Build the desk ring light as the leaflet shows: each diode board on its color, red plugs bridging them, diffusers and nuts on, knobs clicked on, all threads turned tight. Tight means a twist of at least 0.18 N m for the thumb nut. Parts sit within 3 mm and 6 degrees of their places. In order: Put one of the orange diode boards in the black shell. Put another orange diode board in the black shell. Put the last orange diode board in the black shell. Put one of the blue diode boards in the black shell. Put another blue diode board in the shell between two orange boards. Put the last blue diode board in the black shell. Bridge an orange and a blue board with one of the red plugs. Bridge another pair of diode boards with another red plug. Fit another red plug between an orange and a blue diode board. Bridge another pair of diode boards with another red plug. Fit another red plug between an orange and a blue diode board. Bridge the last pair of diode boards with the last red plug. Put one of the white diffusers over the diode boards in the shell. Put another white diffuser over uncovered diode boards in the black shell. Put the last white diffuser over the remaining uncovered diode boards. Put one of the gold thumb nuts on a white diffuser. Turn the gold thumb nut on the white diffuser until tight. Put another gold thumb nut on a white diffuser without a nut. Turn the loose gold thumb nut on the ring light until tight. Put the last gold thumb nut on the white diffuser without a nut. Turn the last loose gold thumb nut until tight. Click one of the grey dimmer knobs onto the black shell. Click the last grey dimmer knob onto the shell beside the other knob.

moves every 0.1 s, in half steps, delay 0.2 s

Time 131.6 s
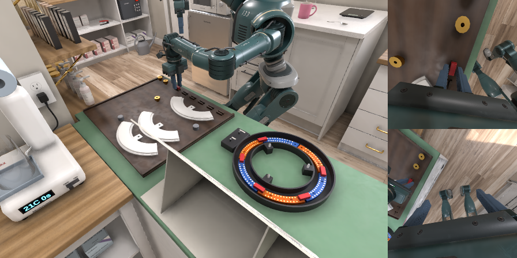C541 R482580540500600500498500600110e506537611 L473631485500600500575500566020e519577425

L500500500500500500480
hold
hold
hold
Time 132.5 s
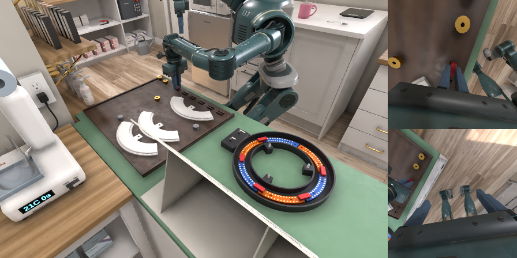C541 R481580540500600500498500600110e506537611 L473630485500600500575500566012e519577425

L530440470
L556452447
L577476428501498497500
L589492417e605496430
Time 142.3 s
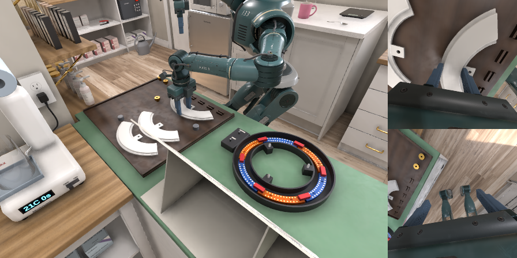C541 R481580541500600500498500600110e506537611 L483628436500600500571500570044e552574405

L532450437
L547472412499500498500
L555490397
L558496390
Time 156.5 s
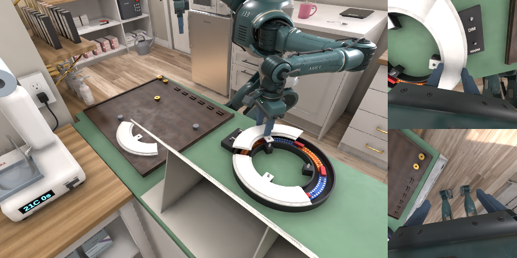C541 R482580541500600500498500600110e506537611 L552622390500600500477500597044e622572418

L503510493
L504510495
L502510496
L502510499
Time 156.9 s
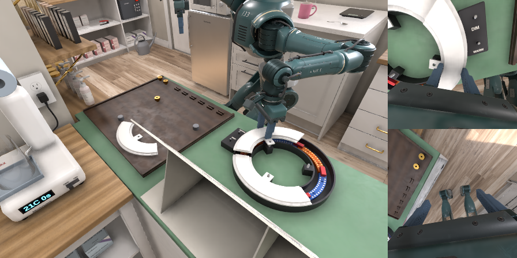C541 R482580540500600500498500600110e506537611 L553624389500600500477500597044e622573418

L500510500
L500514500
L500512500
L500510500
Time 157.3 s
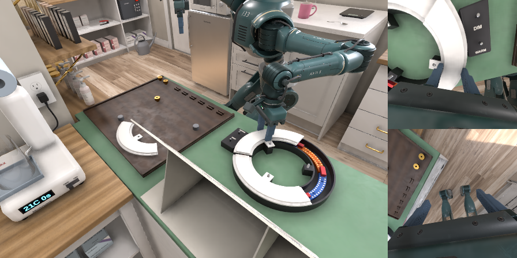C541 R482580540500600500498500600110e506537611 L553626389500600500477500597044e623573418

L500510500
hold
hold
hold
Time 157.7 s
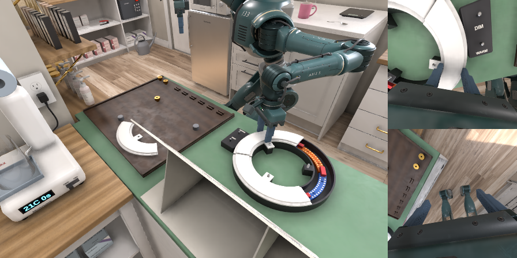C541 R482580541500600500498500600110e506537611 L553627389500600499477501597044e623573418

L500506500
L500502500
hold
L500502500501500502510
L500502500500500500508
hold
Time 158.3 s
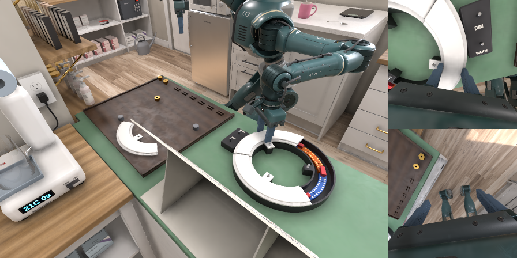C541 R482580541500600500498500600110e506538611 L553627389500600500477500597051e623573418

hold
hold
hold
hold
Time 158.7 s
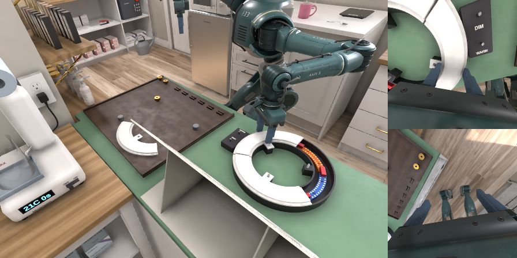C541 R482580540500600500498500600110e506537611 L553627389500600500477500597052e623573418

L498484501
L494468502500504500500
L472460509500526500500e480502485
L451464517500546500500
L449476518500546500500
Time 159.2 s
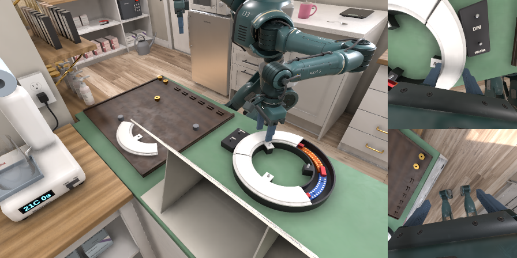C541 R482580541500600500498500600110e506538611 L552623389500600500480500598052e621573417

L463488513500532500500
L482496505501516502500
L494500502
L500500500500502500500
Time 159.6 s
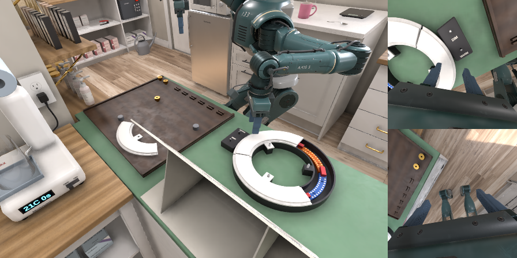C541 R482580541500600500498500600110e506538611 L543618393500600500508500600052e615572413

L500500500
hold
B501500499
B509497491
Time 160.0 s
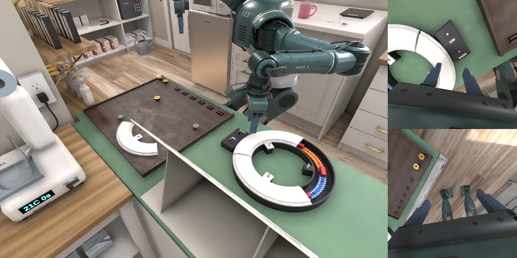C541 R482580541500600500498500600110e506538611 L543618393500600500510500599052e615572413

B523491477
B537485463
B543482457
B540484460
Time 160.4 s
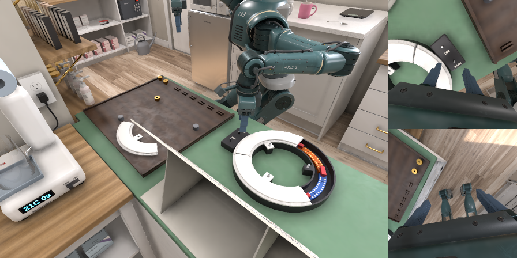C541 R474580550499600500504500600110e502537619 L526619398500600500516500599052e599572414

B528489472
B512495487
hold
hold
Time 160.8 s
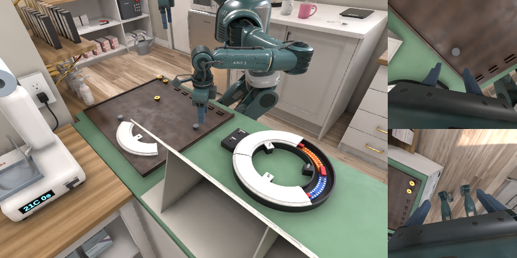C541 R462580565500600499513501599110e497538631 L501618409500600500524500597052e576572418

hold
hold
hold
hold
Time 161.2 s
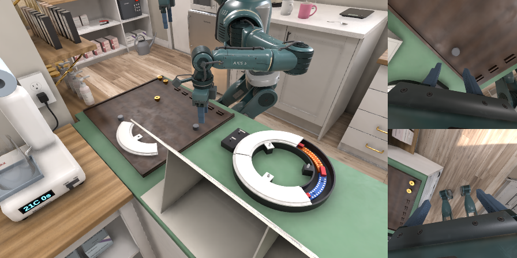C541 R463580564500600500512500599110e498538630 L502618409500600500524500597052e577572418

L486500497500504500503
L465502492500508500500
L435502486500516500500
L409502480500524500500
L387504476500528500500
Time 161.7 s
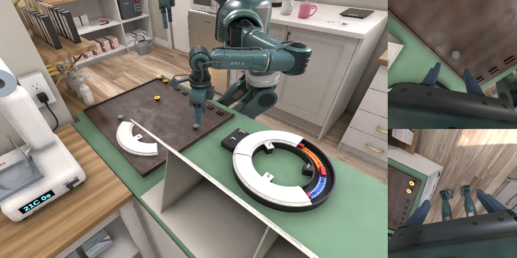C541 R463580564500600500512500599110e498538630 L497619408500600500528500596055e569572416

L375504474498530501500
L371504472498532501500
L371504472498532501500
L371504472497532499500
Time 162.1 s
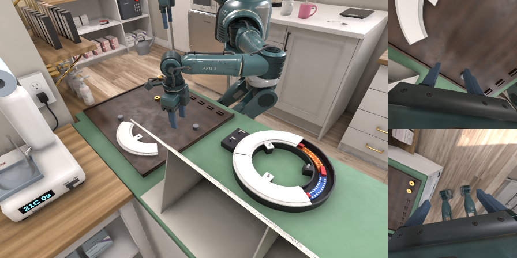C541 R463580564500600500512500599110e498538630 L473619403500600501547499588055e544573412

L374504472496532501500
L383506474497530502500e371504542
Re500498500 L401508476497526502500e381494553
L429510481497518502500
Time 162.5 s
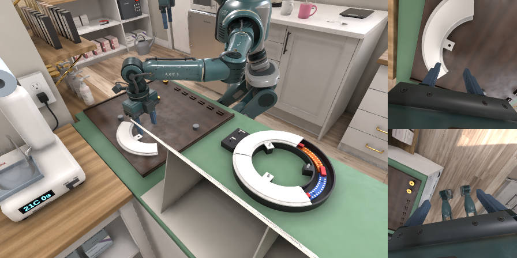C541 R463580564500600500512500599110e498537630 L444621397501600501568499573055e515575419

L453514488497510502500
L480510492498504501500
L493504497
L499500498
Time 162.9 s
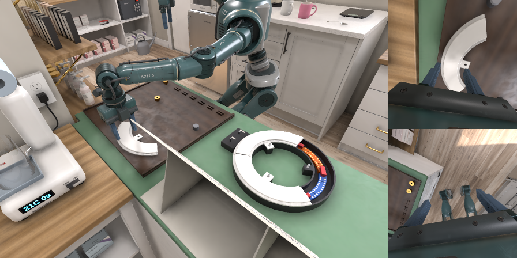C541 R463580564500600500512500599110e498537631 L433623395500600500575500567055e501575427

hold
hold
hold
hold
L501508502
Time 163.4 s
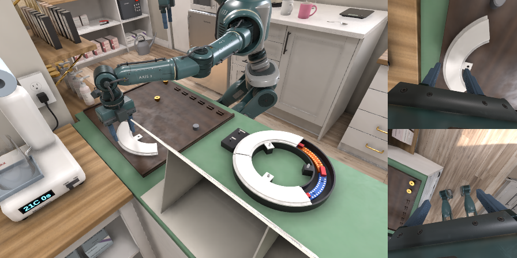C541 R463580564500600500512500599110e498537630 L433623395500600500575500566055e501575427

L504518502500502500500
L504528502
L503532501
L501530502
L503524501
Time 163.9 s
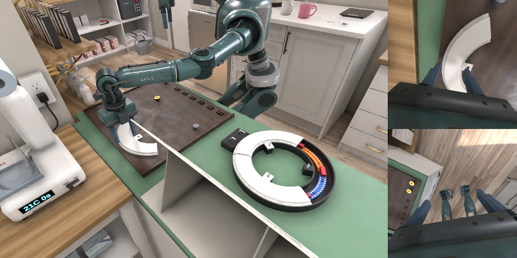C541 R463580564500600500512500599110e498537630 L434628395500600500575500566055e502577426

L500514500
L500508500
hold
hold
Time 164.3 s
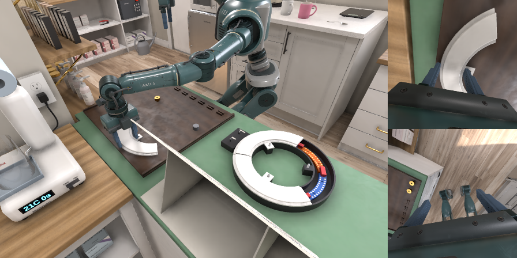C541 R463580564500600500512500599110e498537630 L434632395500600500575500566055e503578426

L500502500499500498479
hold
hold
hold
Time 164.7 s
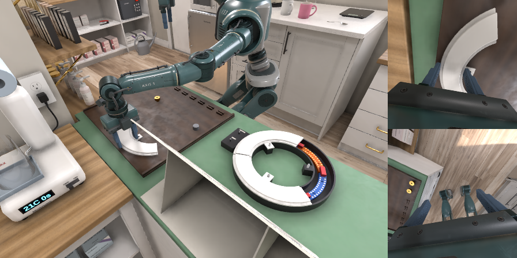C541 R463580564500600500512500599110e498537630 L434632395501600500575500566046e502578426

hold
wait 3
L500486500
L502470499
L517448496501494502500
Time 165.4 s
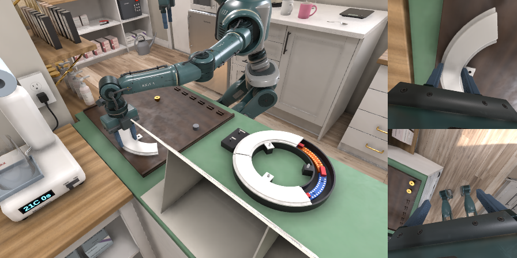C541 R463580564500600500512500599110e498537630 L434631395501600500575500566044e502578426

L539436493501484502500
L573448486500472500500
L600472483500462500500
L619490479502456499500
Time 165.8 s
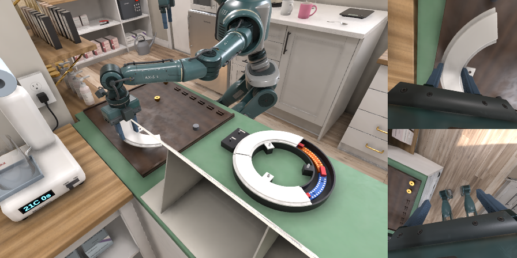C541 R463580564500600500512500599110e498537630 L442620394500600499568501574044e512575420

L625496477503454501500
L625500477503454501500e625490477
L625500477502454499500e619494489
L627500476502452499500e615498498
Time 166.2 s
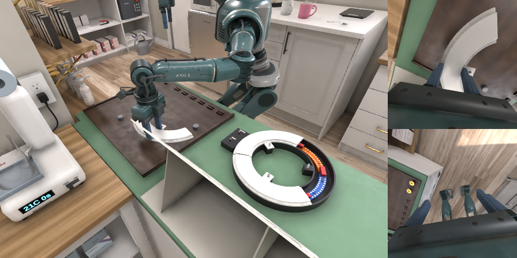C541 R463580564500600500512500599110e498537630 L467619389499600499540501592044e538573413

L627500476502452499500
L624500473502452499500
L625500470502452499500
L624500468503452501500e591498527
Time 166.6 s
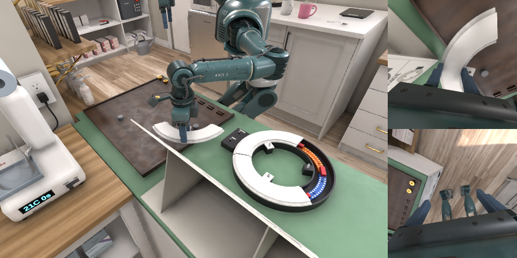C541 R463580564500600500512500599110e498537630 L494619383500600499506501600044e562572414

L623500467500452500500e584504530
L622500465500454500500
L620500463500454500500
L621500461500452500500
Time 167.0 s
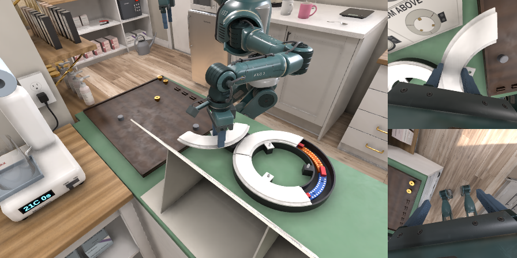C541 R463580564500600500512500599110e498537630 L519619376500600500472500596044e580572420

L620498459499452498500
L620498456499452498500e541504528
L619498455500454500500
L619500455500454500500
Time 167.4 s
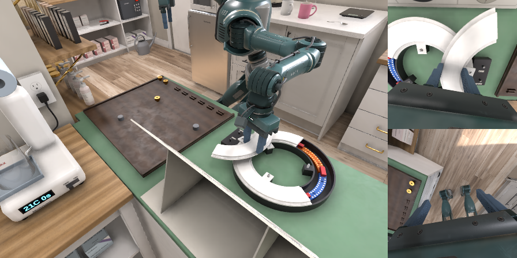C541 R463580564500600500512500599110e498537630 L545618367500600499440501580044e591572426

L621500453499454498500
L616498454499454498500
L615498455499454498500
L606500456499458498500
